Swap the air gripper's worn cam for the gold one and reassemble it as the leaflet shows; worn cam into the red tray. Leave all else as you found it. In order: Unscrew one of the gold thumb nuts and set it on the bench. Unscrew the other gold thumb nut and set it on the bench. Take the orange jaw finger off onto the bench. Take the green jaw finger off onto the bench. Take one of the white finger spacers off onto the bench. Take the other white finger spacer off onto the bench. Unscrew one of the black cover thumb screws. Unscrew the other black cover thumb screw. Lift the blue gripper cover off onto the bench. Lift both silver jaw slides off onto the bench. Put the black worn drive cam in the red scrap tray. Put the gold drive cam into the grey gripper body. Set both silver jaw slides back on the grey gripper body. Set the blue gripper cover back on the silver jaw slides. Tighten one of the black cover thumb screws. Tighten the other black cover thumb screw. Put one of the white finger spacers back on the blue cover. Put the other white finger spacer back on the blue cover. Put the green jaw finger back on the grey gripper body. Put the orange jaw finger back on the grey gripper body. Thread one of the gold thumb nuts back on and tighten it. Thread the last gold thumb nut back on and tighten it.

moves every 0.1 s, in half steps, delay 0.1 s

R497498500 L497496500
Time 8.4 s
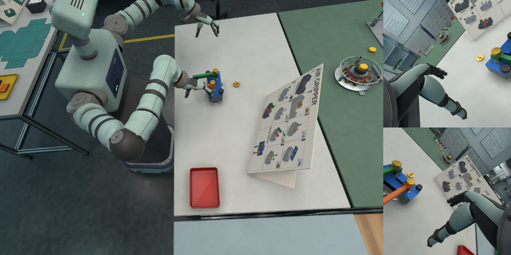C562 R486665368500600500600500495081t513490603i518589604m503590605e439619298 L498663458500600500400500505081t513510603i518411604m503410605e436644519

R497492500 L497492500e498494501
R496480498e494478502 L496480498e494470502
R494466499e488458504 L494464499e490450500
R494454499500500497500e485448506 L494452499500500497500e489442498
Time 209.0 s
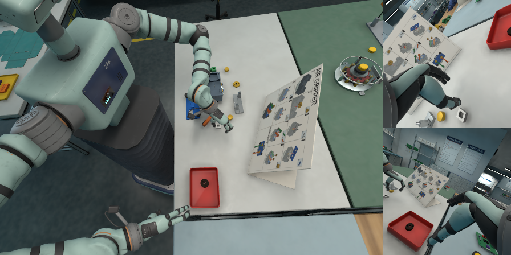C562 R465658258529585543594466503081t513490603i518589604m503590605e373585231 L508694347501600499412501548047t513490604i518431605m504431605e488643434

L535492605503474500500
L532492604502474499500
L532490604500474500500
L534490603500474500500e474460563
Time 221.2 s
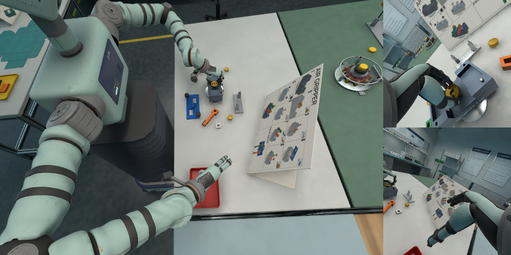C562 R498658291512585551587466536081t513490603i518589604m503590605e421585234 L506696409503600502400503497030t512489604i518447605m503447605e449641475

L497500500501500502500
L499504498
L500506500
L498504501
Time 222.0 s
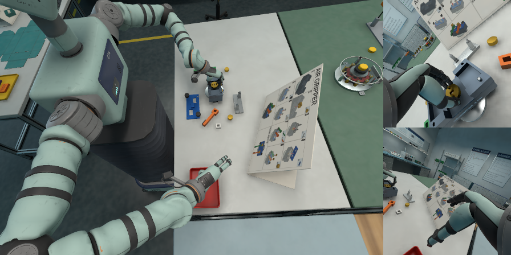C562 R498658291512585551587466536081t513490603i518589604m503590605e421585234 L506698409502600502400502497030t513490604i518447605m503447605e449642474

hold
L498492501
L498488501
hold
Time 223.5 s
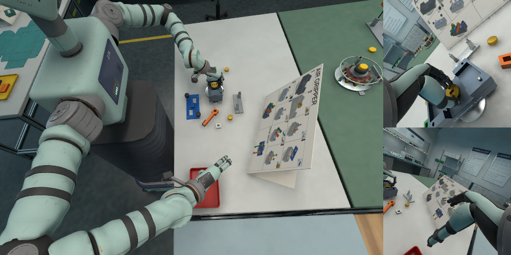C562 R498658291512585551587466536081t513490603i518589604m503590605e421585234 L506698409502600502400502497030t513490604i518447605m503447605e449642474

L498504501
hold
Lt500488499i499506499
hold
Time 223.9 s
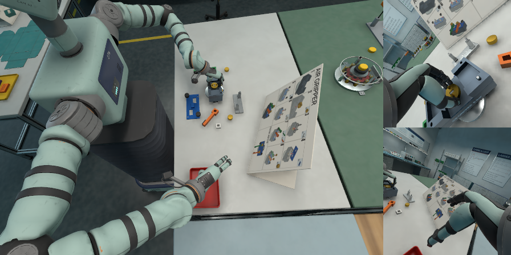C562 R497658291512585551587466536081t513490603i518589604m503590605e421585234 L506699409502600502400502497030t512490604i518447605m503447605e449643474

Lt500490499i500505499
Lt500497500i500501500m500501500
Lt500501500i500499500m500499500
Lt500501500i500498500m500499500
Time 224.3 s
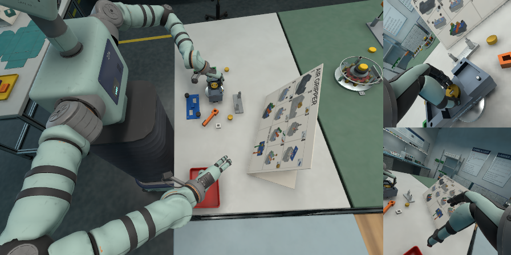C562 R497658291512585551587466536081t513490603i518589604m503590605e421585234 L506699409502600502400502497031t512490604i518447606m503447606e449643474

Lt500501500i500497500m500498500
Lt500502500i500497500m500497500
Lt501505500i500492500m500493500
Lt501511500i500480499m500484500
Lt501513499i500477498m500484499
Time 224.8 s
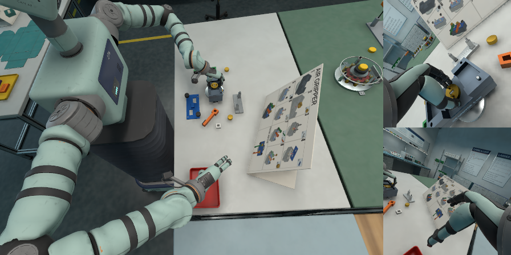C562 R498658291512585551587466536081t513490603i518589604m503590605e421585234 L506699409502600502400502497038t512493604i518443606m503442606e449643474

Lt501511499i500482498
L498496501t500502500i500497500m500494500
L498476501t500497500i500504501m500498500
L502456499t500494500e514476502
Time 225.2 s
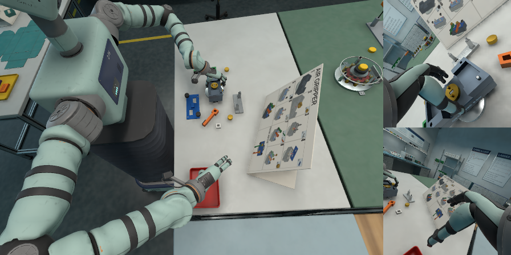C562 R498658291512585551587466536081t513490603i518589604m503590605e421585234 L506699409502600502400502497069t513505604i518421604m503427605e449643474

L523456481t500494500
L549464462t500495500
L567478445498500501500t499496500i500501500
L578494437497500502500
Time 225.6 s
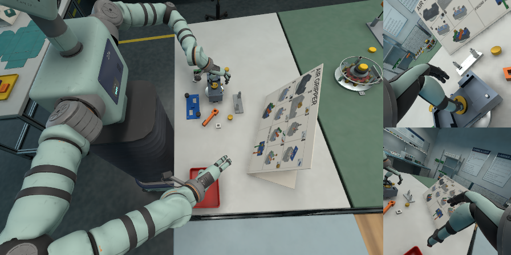C562 R497658292512585551587466536081t513490603i518589604m503590605e421585234 L511691404502600502400502497060t513498604i518426605m503426605e455639470

L581510438
L573524444497500500500
L550548460
L525568480e506524454
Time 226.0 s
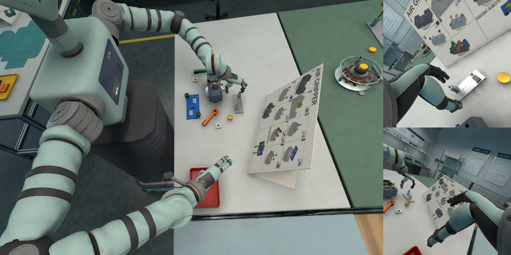C562 R498658291512585551587466536081t513490603i518589604m503590605e421585234 L529693391500600501400500497057t512496604i518426605m503426605e465641453

L508562494
L500546500
L497526502
hold
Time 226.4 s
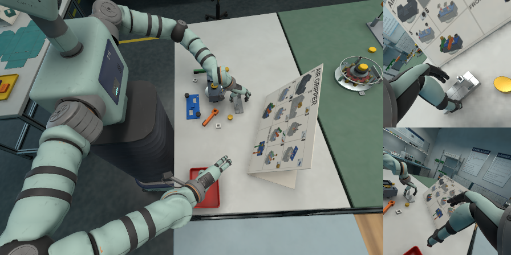C562 R497658291512585551587466536081t513490603i518589604m503590605e421585234 L533706387500600500400500497057t512496604i518426605m503426605e465646446

hold
hold
L498506501500502500500t500496500i500502500m500501500
L498514501t501492500i500505500m500502500
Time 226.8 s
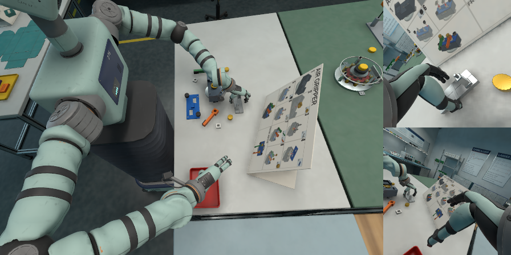C562 R498658291512585551587466536081t513490603i518589604m503590605e421585234 L533708387500600500400500497057t512496604i518427605m503426605e465646445

L497514502t500497500i500502500m500501500
L497512502t500501500m500502500
hold
Li500499500
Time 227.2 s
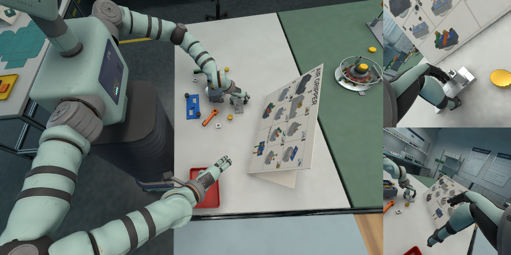C562 R498658291512585551587466536081t513490603i518589604m503590605e421585234 L533711387500600500400500498051t513492604i518429605m503428605e465648444

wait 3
Lt500496500i500503500m500503500
Lt500491500i500509500m500508500
Lt500487500i500512500m500512500
Lt500497500i500502500m500501500
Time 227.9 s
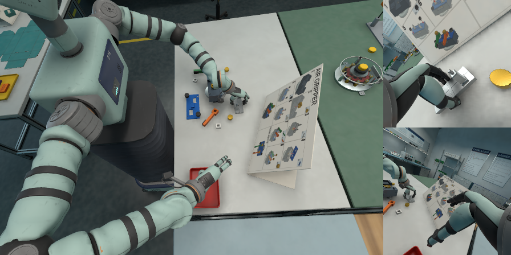C562 R498658291512585551587466536081t513490603i518589604m503590605e421585234 L533711388500600500400500498041t513487604i518434605m503434605e465648444

Lt501492499i500503499m500500499
Lt501483497i500509498m500503499
Lt502479495i500513497m501506498
Li499513497
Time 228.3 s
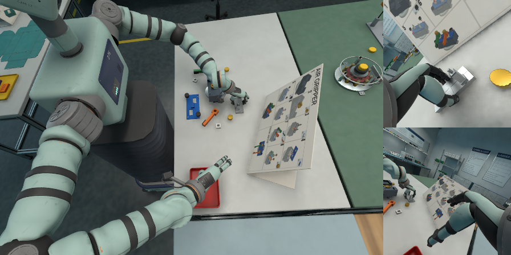C562 R498658291512585551587466536081t513490603i518589604m503590605e421585234 L533711388500600500400500498035t513483604i518436605m503435605e465648444

Lt502479494i499516496m500509498
Li499516497
hold
hold
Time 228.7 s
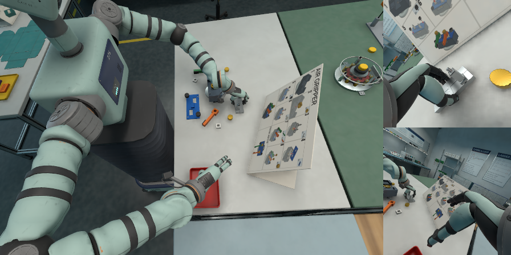C562 R498658291512585551587466536081t513490603i518589604m503590605e421585234 L533711388500600500400500498033t513482604i517437605m503436605e465648444

Lt501479494
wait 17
Lt501479494
hold
hold
hold
hold
hold
hold
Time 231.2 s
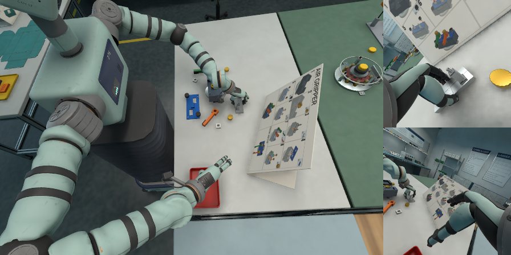C562 R498658291512585551587466536081t513490603i518589604m503590605e421585234 L533711388500600500400500498033t513482604i517437605m503436605e465648444

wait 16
Lt501479494
hold
hold
L498494501
L498476501
L497452502
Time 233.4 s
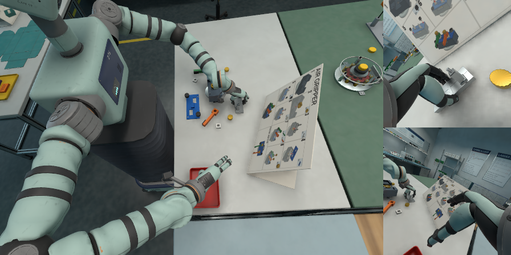C562 R498658291512585551587466536081t513490603i518589604m503590605e421585234 L533711387500600500400500498033t512482604i517437605m503436605e465648444

L493432505
L485422510e508466531
L462430527
L439446546
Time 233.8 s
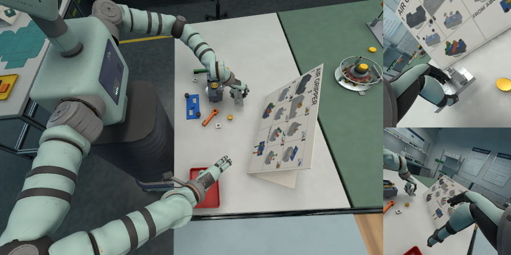C562 R498658291512585551587466536081t513490603i518589604m503590605e421585234 L530696389501600500400501498033t512482604i517437605m503436605e466643450

L422462560
L414474566501498502500
L416484565
L421492558500498503500e449484566
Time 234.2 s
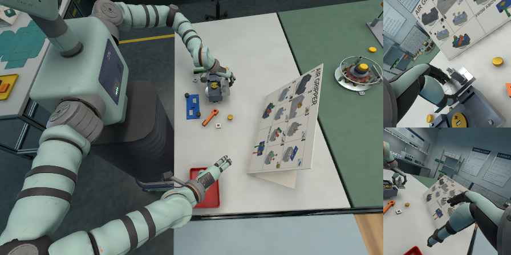C562 R497658292512585551587466536081t513490603i518589604m503590605e421585234 L514689402501600500400501497033t512482604i517437605m503436605e458640466

L446510541e461492542
L472524520e478506518
L490518507e491508504
L497504502500500500500e498502501
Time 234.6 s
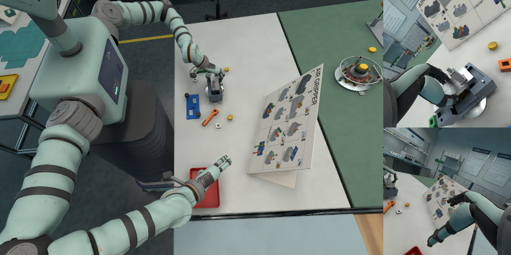C562 R497658292512585551587466536081t513490603i518589604m503590605e421585234 L504692409500600500400500497033t512482604i517437605m503436605e449639476

hold
hold
hold
hold
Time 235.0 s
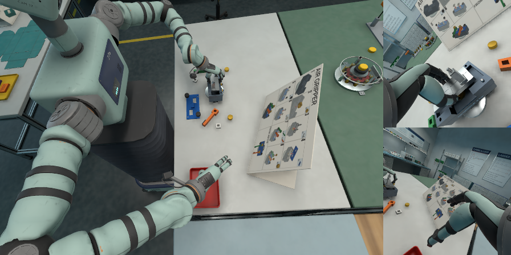C562 R498658291512585551587466536081t513490603i518589604m503590605e421585234 L504693409500600500400500497033t512482604i517437605m503436605e449639476

hold
Lt502479494
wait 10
Lt503479494
hold
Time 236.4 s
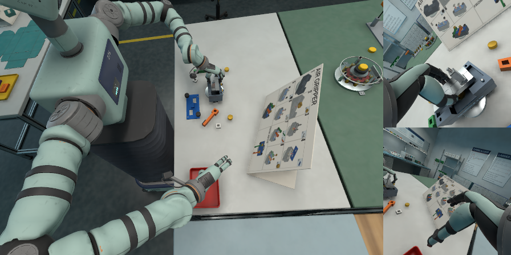C562 R498658291512585551587466536081t513490603i518589604m503590605e421585234 L504693409500600500400500497033t512482604i517437605m503436605e449639476

hold
hold
Lt501479494
hold
hold
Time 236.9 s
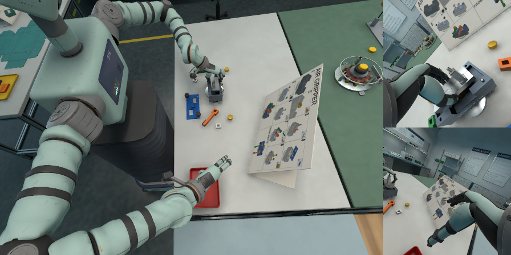C562 R498658291512585551587466536081t513490603i518589604m503590605e421585234 L504693409500600500400500497033t513482604i517437605m503436605e449639476

hold
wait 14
L497496500500500497500
L496498501499500496500
L496498501498500494500
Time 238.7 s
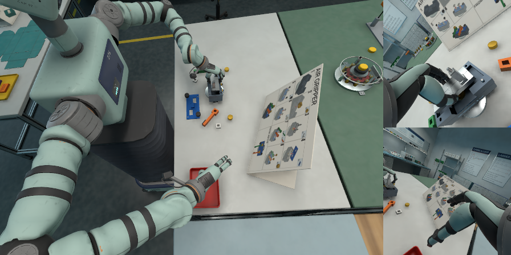C562 R498658291512585551587466536081t513490603i518589604m503590605e421585234 L504693409501600500400501497033t513482604i517437605m503436605e449639476

L497498502500500493500i500516496
L497498502500500493500
L496500501498500494500
L496504501
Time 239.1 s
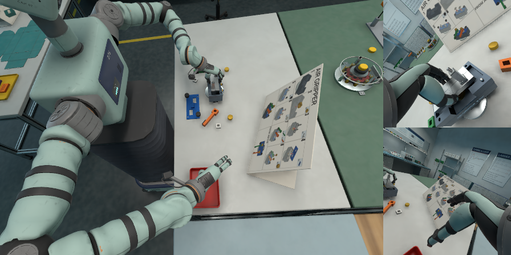C562 R498658291512585551587466536081t513490603i518589604m503590605e421585234 L504693409506600500400506497033t513482604i518437605m503436605e447640477

L496506501499500498500
hold
L498498501
hold
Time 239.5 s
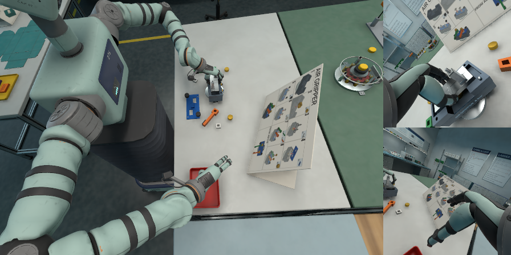C562 R498658291512585551587466536081t513490603i518589604m503590605e421585234 L504694409508600499400507497033t512482604i518437605m503436605e446642477

hold
hold
hold
hold
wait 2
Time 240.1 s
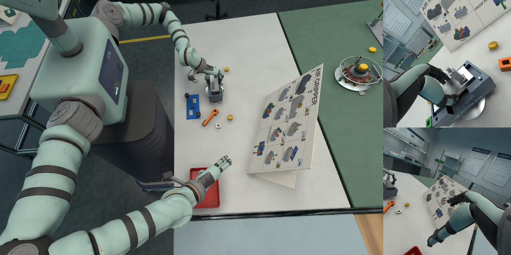C562 R498658291512585551587466536081t513490603i518589604m503590605e421585234 L504694409508600499400507497033t512482604i518437605m503436605e446642477

hold
hold
hold
hold
hold
hold
hold
hold
hold
hold
Lt502479494
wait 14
Lt503479494
hold
hold
L498508501
L498516501
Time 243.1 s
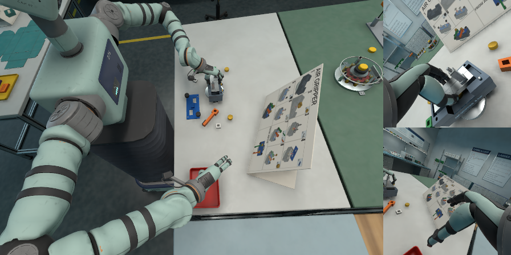C562 R498658291512585551587466536081t513490603i518589604m503590605e421585234 L504695409508600499400508497033t513483604i518437605m503437605e446642477

L497510502t501479494
hold
hold
hold
hold
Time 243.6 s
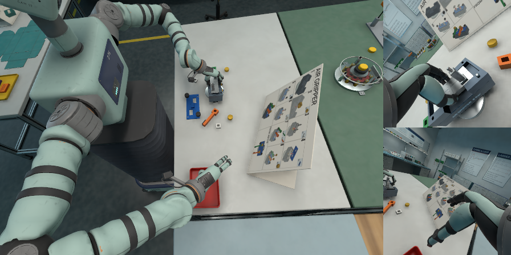C562 R498658291512585551587466536081t513490603i518589604m503590605e421585234 L504697409508600499400508497033t513483604i518437605m503437605e446643476

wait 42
Lt500489498i499508498m500504499
Lt499500500i500501500m500501500
Lt500501500i500499500m500499500
Lt500501500i500498500m500498500
Lt500501500i500498500m500498500
Lt500502500i500498500m500497500
Lt500507500i500495500m500495500
hold
Lt500504500
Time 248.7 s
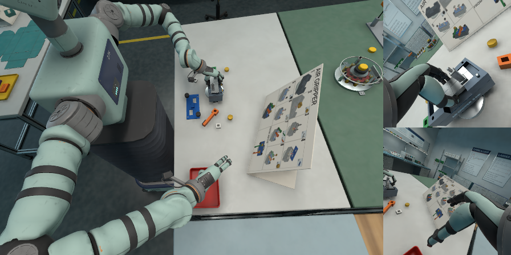C562 R498658291512585551587466536081t513490603i518589604m503590605e421585234 L503697409508600499400507497042t513488604i518433605m503432605e446643476

hold
L497486500
L497468500
L498446501
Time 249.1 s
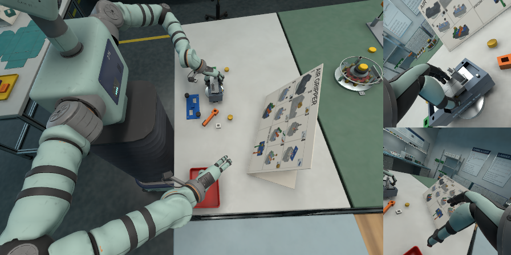C562 R498658291512585551587466536081t513490603i518589604m503590605e421585234 L503696409508600499400507497049t513491604i518430605m503430605e446643477

L498424501
L482426488e520464503
L456444470502500503500
L438470454502500506500
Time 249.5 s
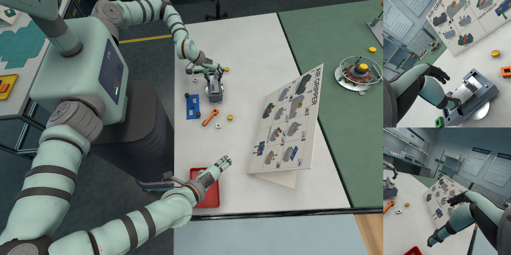C562 R498658291512585551587466536081t513490603i518589604m503590605e421585234 L502682408508600499400508497049t513491604i518430605m503430605e448636478

L426496444502500506500
L421516443502502506500
L421526443500502507500
L433540450
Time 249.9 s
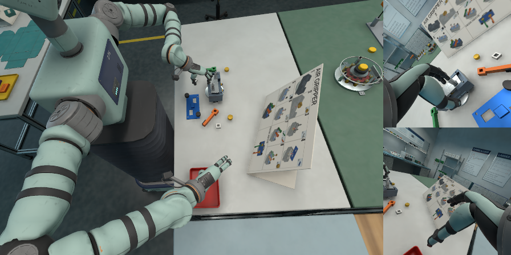C562 R498658291512585551587466536081t513490603i518589604m503590605e421585234 L487681397504600500400504497049t513491604i518430605m503430605e453642471

L450560464501500504500
L468574479e483538480
L483578493e484520494
L494568502e487512499
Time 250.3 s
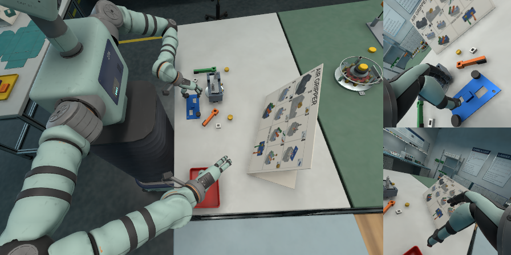C562 R497658291512585551587466536081t513490603i518589604m503590605e421585234 L475694388500600501400500497049t513491604i518430605m503430605e451654462

L498552504
L498530501
L498508501
hold
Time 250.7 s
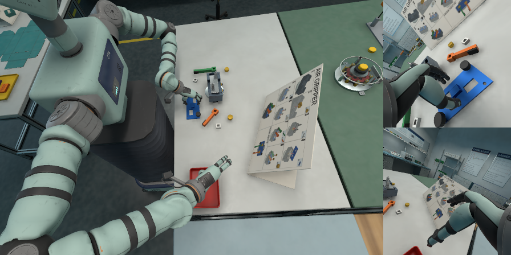C562 R498658291512585551587466536081t513490603i518589604m503590605e421585234 L475706388500600501400500497049t513491604i518430605m503430605e448656462

hold
L500506500t500496500i500503500m501503500
L501514502t500494500i500505500m501505500
L500514503t500494500i500505500m500505500
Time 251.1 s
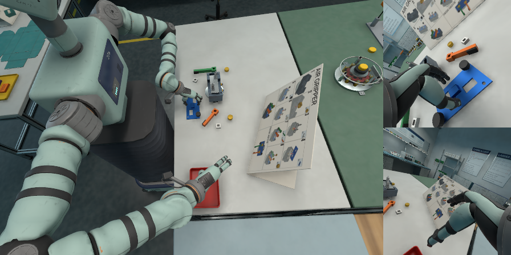C562 R497658291512585551587466536081t513490603i518589604m503590605e421585234 L475707388500600500400500497048t513491604i518430605m503430605e448656462

L498512501t500495500i500505500m500505500
Lt500496500i500505500m500505500
Lt500497500i500505500m500505500
Lt500496500i500505500m500505500
